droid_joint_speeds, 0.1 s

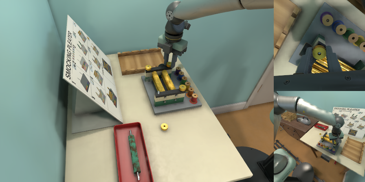R joints 10 42 -44 90 33 61 79, 476 -359 99, 0 0 -100, -62 79 0, 24. Torso joints 458. Camera 761 275 612, -15 -69 -71, -98 22 -1

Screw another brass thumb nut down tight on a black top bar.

[-0.25, 0.19, -0.45, 0.01, 0.38, 0.16, 1.98, 1.00, 0.000]
